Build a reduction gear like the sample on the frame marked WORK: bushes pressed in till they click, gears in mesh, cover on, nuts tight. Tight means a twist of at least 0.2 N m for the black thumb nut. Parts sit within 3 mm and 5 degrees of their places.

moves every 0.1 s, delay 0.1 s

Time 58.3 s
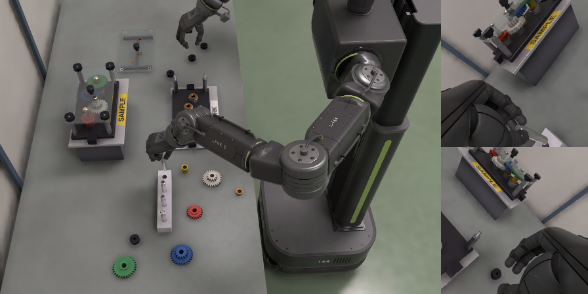C554 R476759534500600499403500475020t513523605i520555605m506556605r492534555l482533550e528694608 L462766435500600500598500480004t513469604i520452605m505452606r492466553l483467548e543708384

L518479550t500488496i499505498m500507496r500500498l500500498
L520487554500503500500r500500498
L520493555r500500498l500500498
L520496555500503500500r499500498e476491523
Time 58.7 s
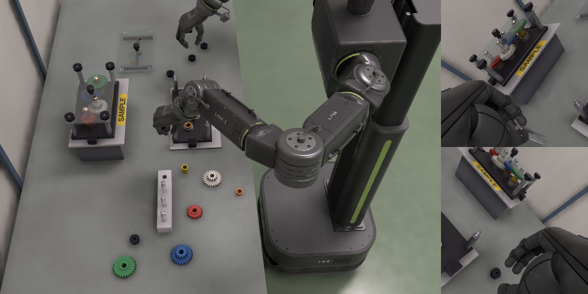C554 R476759535500600500403500476020t513523605i520555605m506556605r492534555l482533550e528695608 L467757452500600500597500477003t513469604i520453605m505452606r492466550l482467545e537702390

L520499556500503500500e473492528
L520501554500503500500e474492529
L516505544t499489496m500508496r500499499l500499499e478497525
L512507531501502500500e484500519
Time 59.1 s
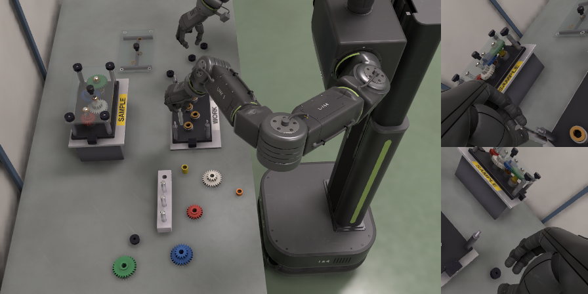C554 R476759535500600500403500476020t513523605i520555605m506556605r492534555l482533550e528694608 L473757470500600499597500474003t513469604i520453605m505452606r491466549l482467544e529699399

L507506517
hold
hold
hold
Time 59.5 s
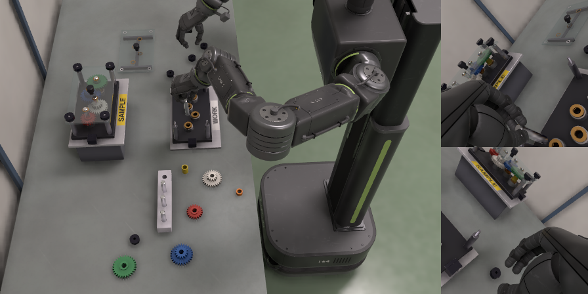C554 R476759535500600499403500476020t513523605i520555605m506556605r492534555l482533550e528694608 L475759477500600500596500473004t513469604i520453605m506452606r492466548l482466543e526700401

hold
hold
L501500499
hold
L501500498
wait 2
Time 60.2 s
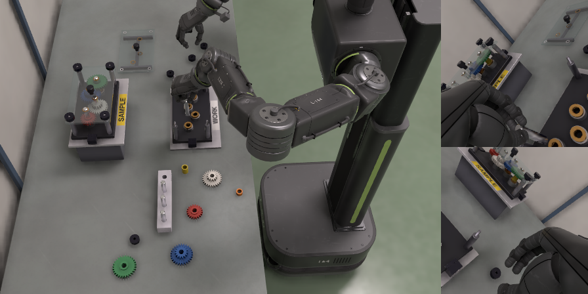C554 R476759535500600499403500476020t513523605i520555605m506556605r492534555l482533550e528694608 L475759476500600500596500473004t513469604i520453605m506452606r492466548l482466543e526700401

hold
L503512500501500502500
L504523500501500504500
L504529499501500504500
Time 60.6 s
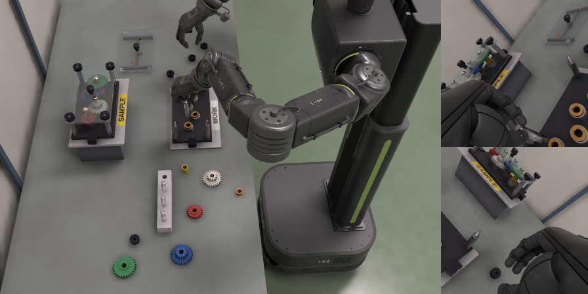C554 R476759535500600499403500476020t513523605i520555605m506556605r492534555l482533550e528694608 L475761476499600500596502473004t513469604i520453605m506452606r492466548l482466543e526700401

L503526499
L502519499
L502512500
L501508500
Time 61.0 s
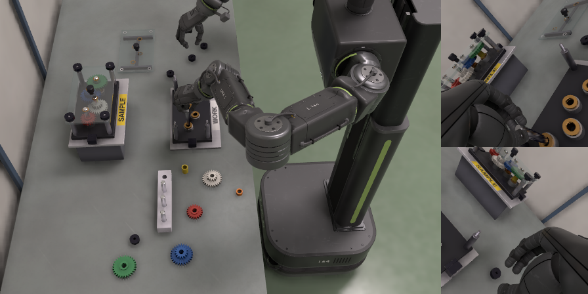C554 R476759535500600499403500476020t513523605i520555605m506556605r492534555l482533550e528694608 L476770476496600501596504473004t513469604i520453605m506452606r492466548l482466543e526706400

L501507500
L501508500
L501509500
L501510500
